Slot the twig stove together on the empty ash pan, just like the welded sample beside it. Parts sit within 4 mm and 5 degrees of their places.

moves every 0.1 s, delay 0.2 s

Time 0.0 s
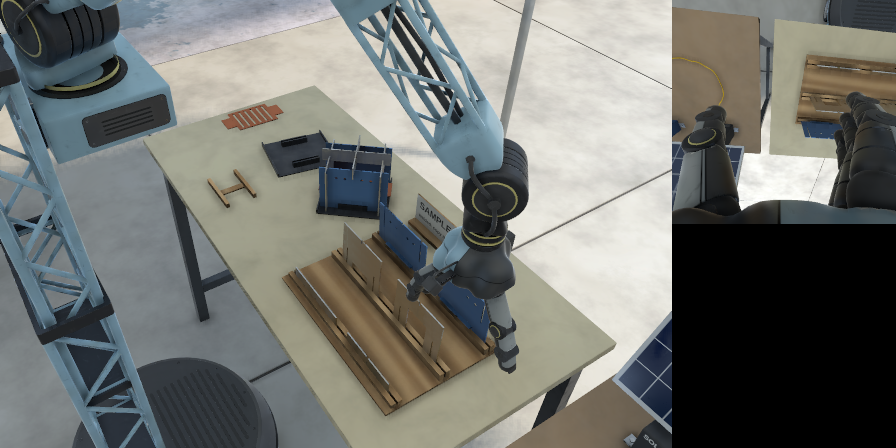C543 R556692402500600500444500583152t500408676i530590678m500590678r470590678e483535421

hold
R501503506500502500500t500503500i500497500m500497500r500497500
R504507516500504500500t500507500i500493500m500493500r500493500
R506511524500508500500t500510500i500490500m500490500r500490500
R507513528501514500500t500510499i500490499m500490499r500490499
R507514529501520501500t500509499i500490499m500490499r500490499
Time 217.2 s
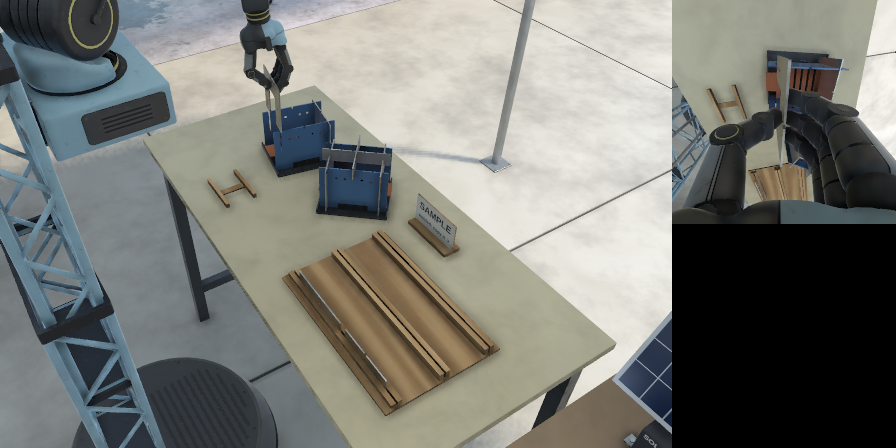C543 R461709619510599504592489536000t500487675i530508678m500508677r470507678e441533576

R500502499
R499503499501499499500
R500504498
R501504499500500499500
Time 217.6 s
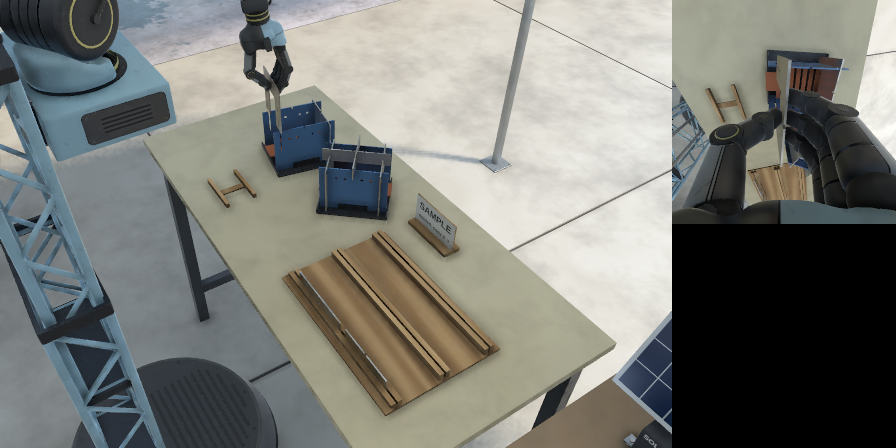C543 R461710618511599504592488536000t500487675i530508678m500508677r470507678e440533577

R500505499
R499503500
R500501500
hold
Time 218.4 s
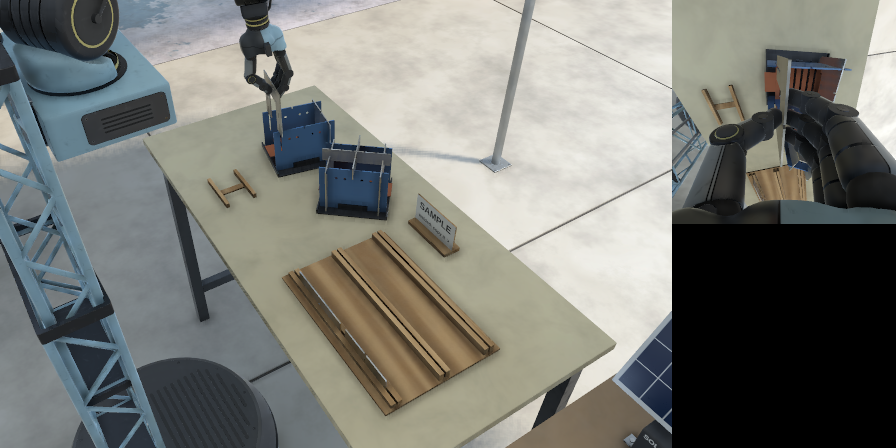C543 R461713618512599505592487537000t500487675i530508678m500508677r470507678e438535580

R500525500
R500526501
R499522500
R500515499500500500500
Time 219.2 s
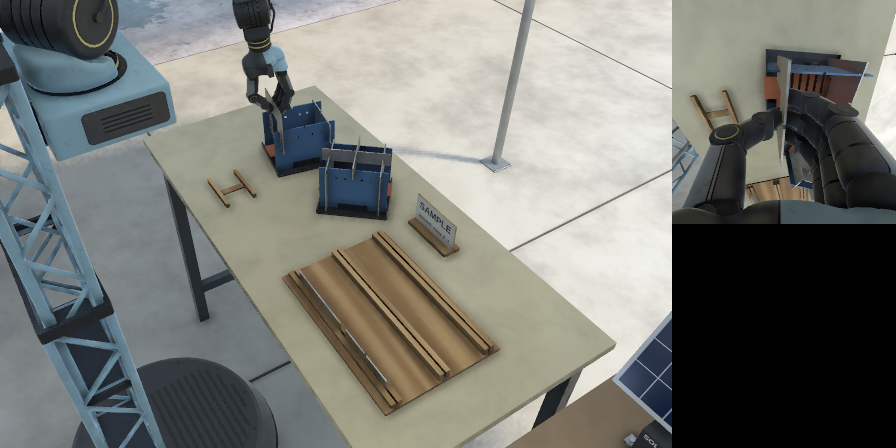C543 R461728618512599505592487538000t500487675i530508678m500508677r470507678e437547587

R500525499
R500527500
R500522500
R500515499
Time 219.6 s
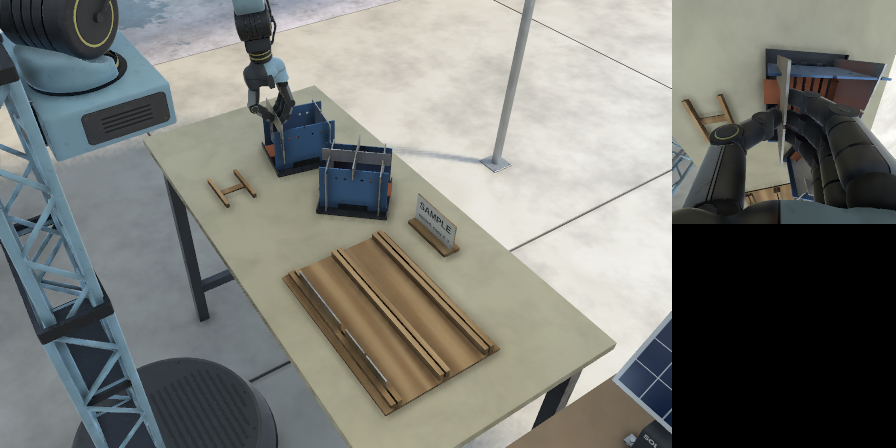C543 R461737618512599505592487537000t500487675i530507678m500508677r470507678e437555591

R500509499
R500507499
hold
hold
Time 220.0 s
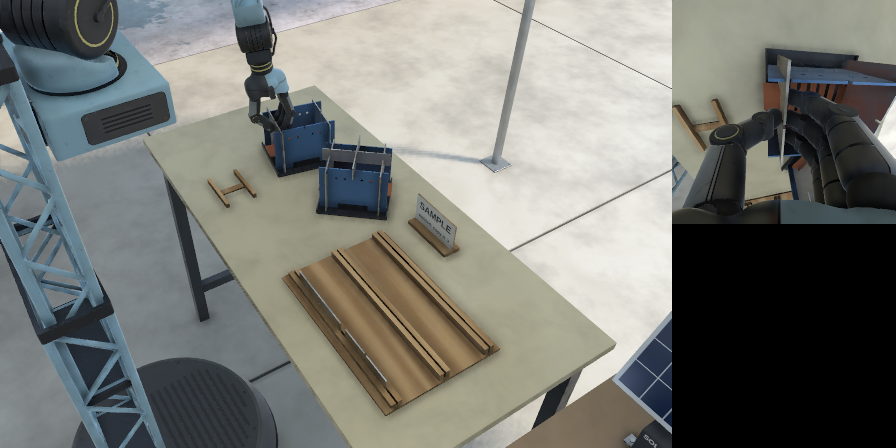C543 R461743618512599505592487538000t500487675i530507677m500508677r470507678e436562594

R500501499
hold
R500501500t500517492i500489495m500492497r500488495
Rt500506498i500496499m500497499r500496499
R500500499t500499500i500501500m500501500r500501500
hold
R500500500m500501500
Rt500499500i500501500r500501500
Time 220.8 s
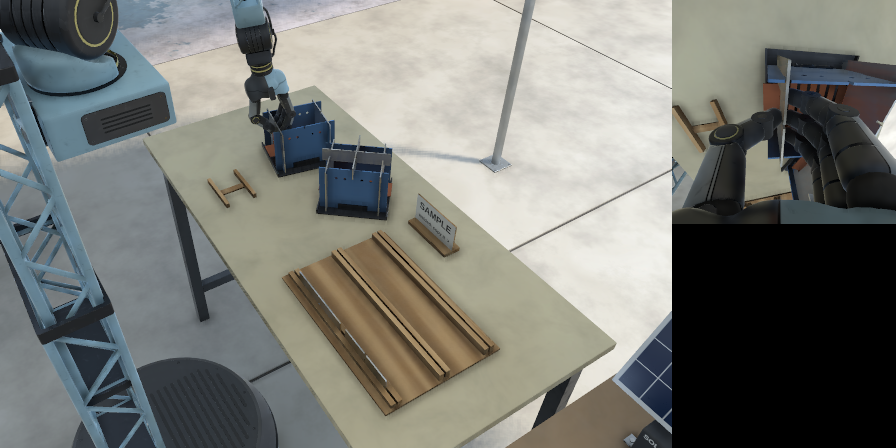C543 R461744618512599505592487538000t500485676i530509678m500509678r470508678e436563594

R500498500t500497500i500503500m500503500r500503500
R500489500t500493500i500509500m500509500r500509500
R500478498t500489500i500511500m500511500r500512500
R503465490t500493500
R507458480t500497500
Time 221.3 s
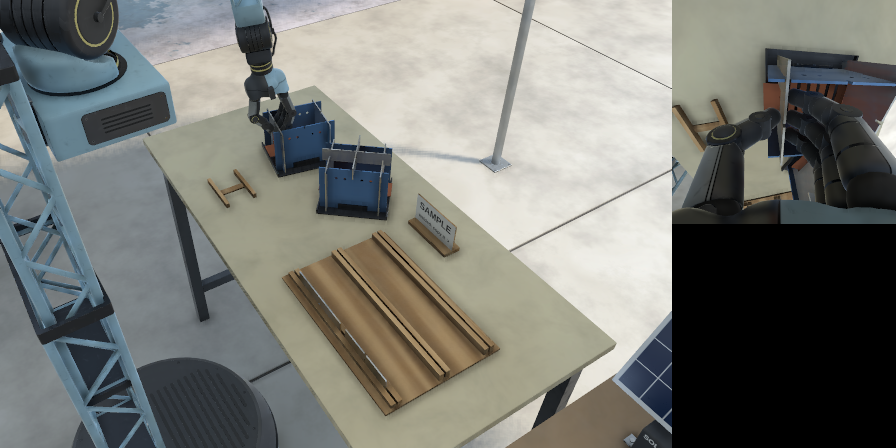C543 R461742618512599505592487538007t500482676i530513678m500512677r470512678e436561594

R513464463
R517476448499499501500
R519485439
R521489438499498501500e519486482
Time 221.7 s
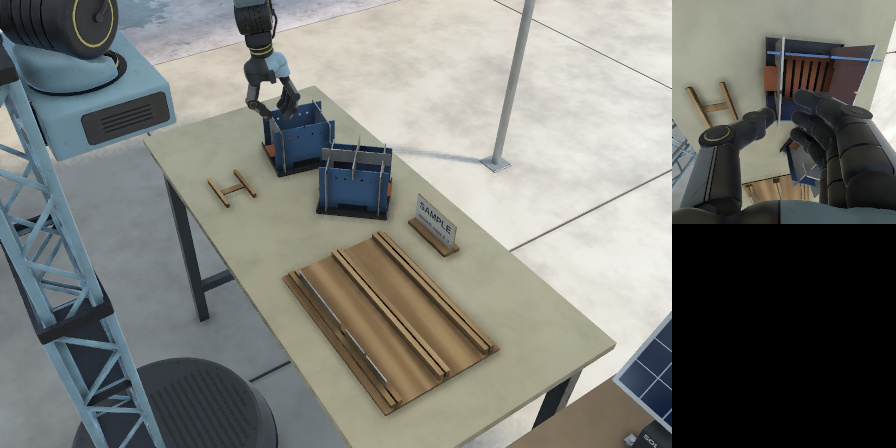C543 R464727610512599506592486537022t500476676i530521678m500521678r470521678e437546586

R520493438499498501500e519491485
R520495438499498501500e521495486
R520497437e522498487
R521498437499499501500e525501486
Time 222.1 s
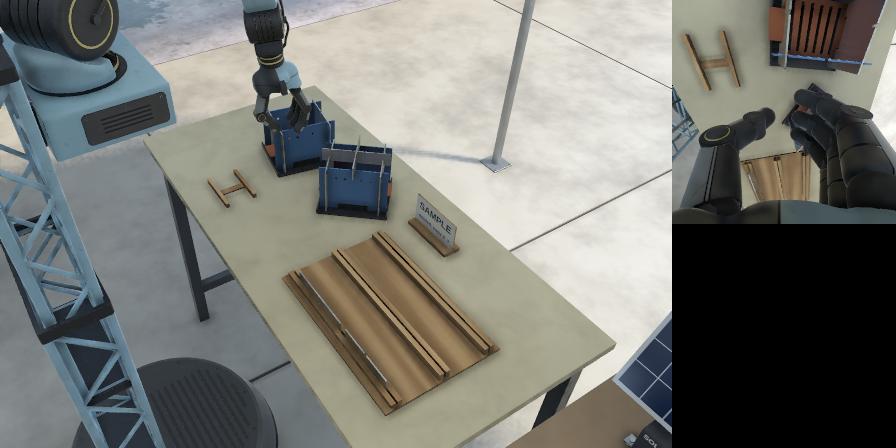C543 R473721584511599505591488540022t500476676i530521678m500521678r470521678e445539579

R521498437499498501500e527503485
R520498438499498501500e529505484
R520499437499498501500e531507483
R520500437e533509481
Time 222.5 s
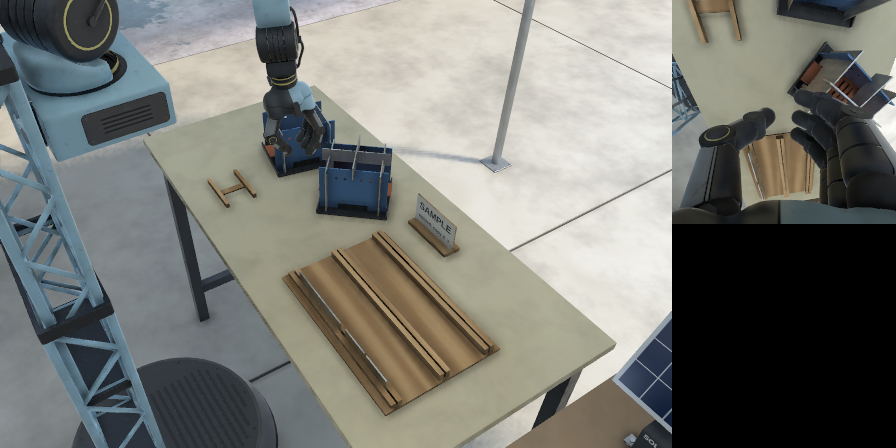C543 R481720557510599505590489542022t500476676i530521678m500521678r470521678e455539573

R520500438499498501500e535510478
R520500438e536510475
R521501437500498501500e537512472
R521502437e537513470
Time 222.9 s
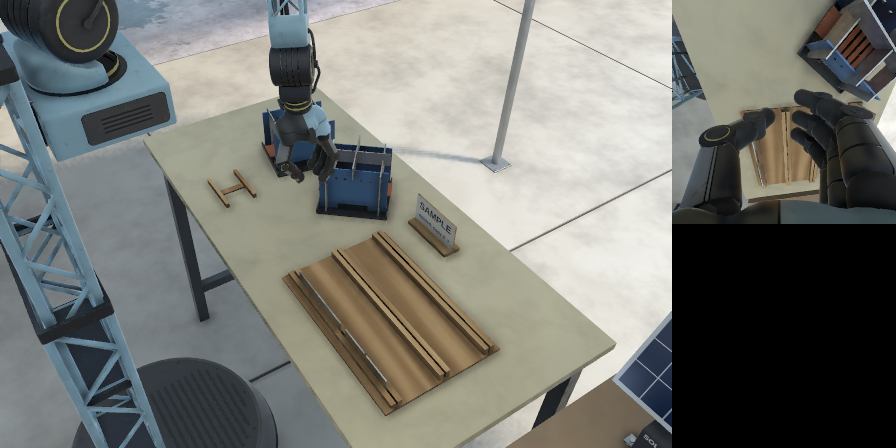C543 R490720530508600505589491545022t500476676i530521678m500521678r470521678e470542564

R520502438499499500500e536513467
R520503438499498500500e536514464
R520505438499498501500e535516462
R520508438499498501500e533518462
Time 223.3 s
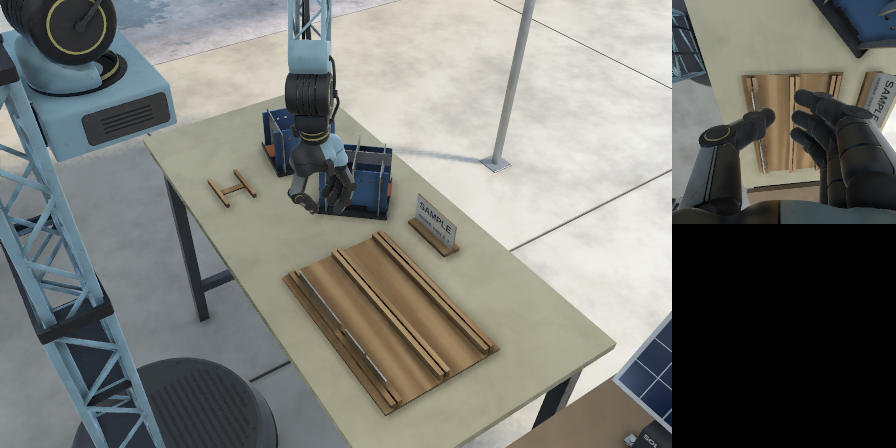C543 R499721504507600505588492547022t500476676i530521678m500521678r470521678e486548551

R520510438e532520460
R519512438499499500500e530523459
R519516440499498501500e528527460
R519521442e527531460
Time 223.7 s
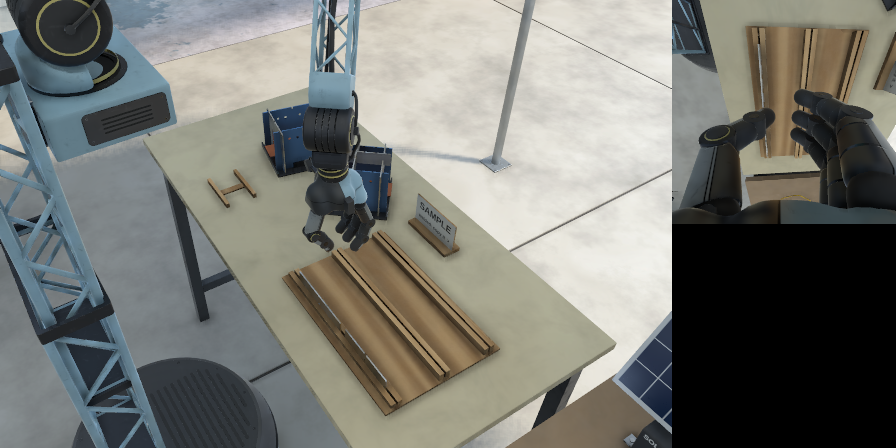C543 R507724477506600504586493550022t500476676i530521678m500521678r470521678e501555534

R518528445499499500500e525537462
R517534448499499500500e523543462
R514542456e520548464
R512545465e516548470
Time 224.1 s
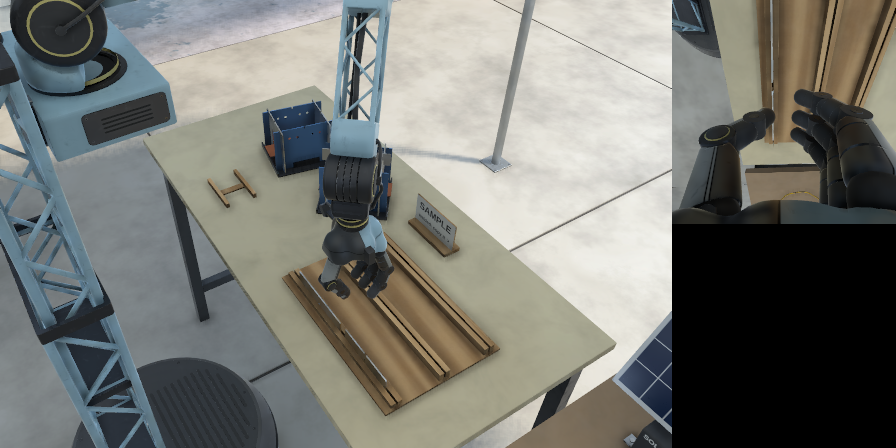C543 R515733452504600503585495552022t500476676i530521678m500521678r470521678e512569516

R506542480e510542480
R503533492e505532492
R501518499e502517498
R500506501e500507502
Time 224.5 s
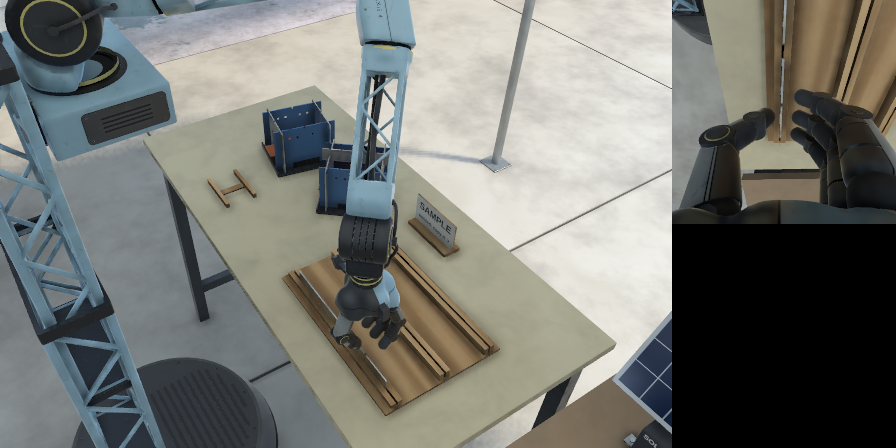C543 R520751437503600503585496553022t500476676i530521678m500521678r470521678e519588503

R500500501e500500501
Re500499500
hold
R499502500500499500500t500502500i500498500m500499501r500498500
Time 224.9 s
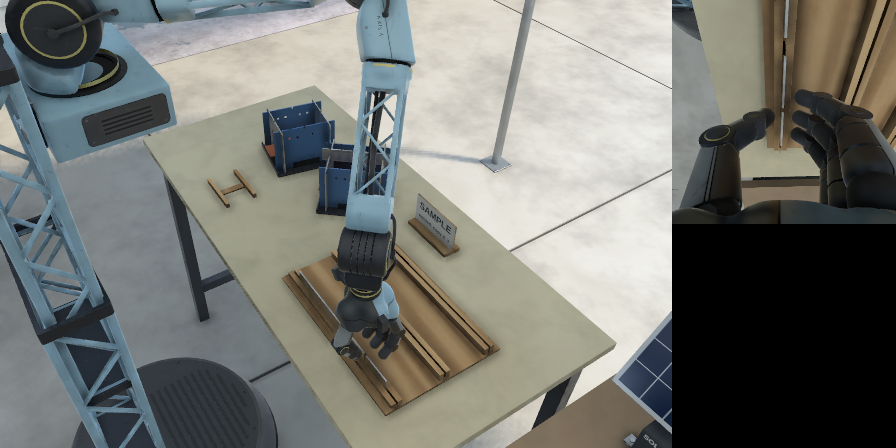C543 R520756437504600503585495552022t500476676i530521678m500521678r470521678e520593502

R500505500t500505500i500495500m500496501r500494500
R500510501
R500513501500500499500t500505500i500495500m500494500r500494500
R500513500t500505500i500495500m500494500r500494500
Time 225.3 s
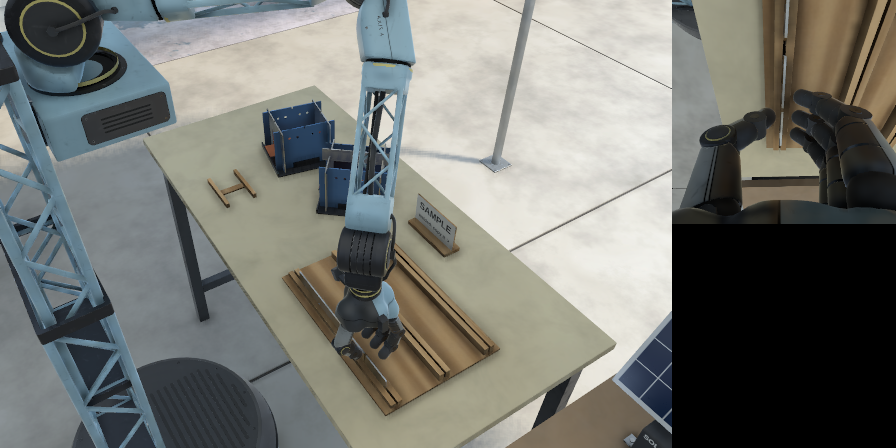C543 R520756437504600503585495553019t500477676i530520678m500520678r470519678e520593502

R500513500t500505500i500495500m500494500r500494500
R500512500t500505500i500495500m500494499r500494499
R499507500t500505500i500495500m500494499r500494499
R500502500t500505500i500495500m500495500r500496500
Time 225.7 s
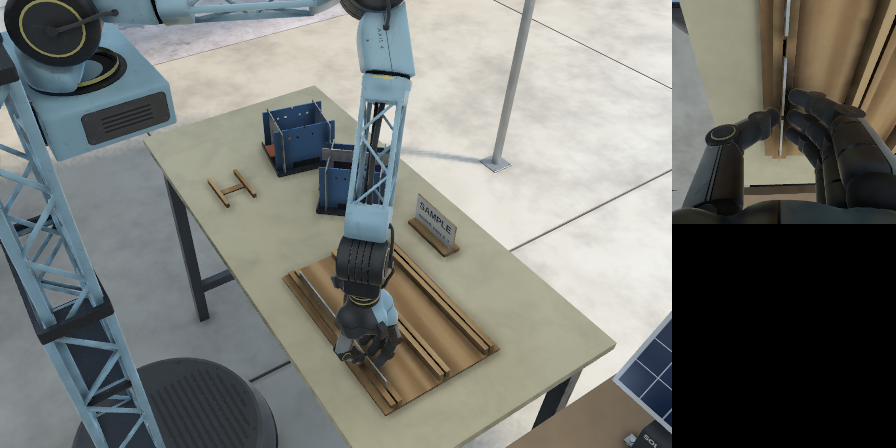C543 R521762437505600503584494553007t500483676i530513678m500513679r470512679e521598501

Rt500504498i500498499m500498499r500498499
Rt500514493i500495497m500494497r500494497
R500501500t500523487i500490494m500489494r500489494
Rt500525486i500489495m500488494r500488494
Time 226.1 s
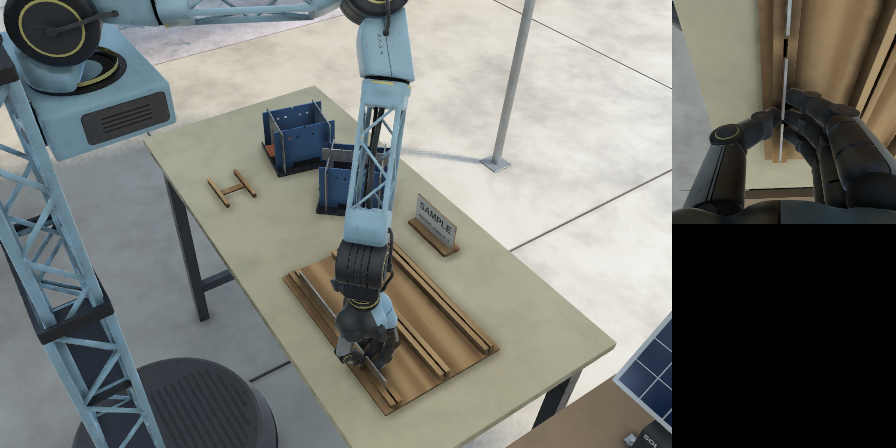C543 R520764437505600503584494553000t500485677i530509678m500509678r470508678e521600501

Rt500525487r500487495
Rr500488495
hold
Rm500489495
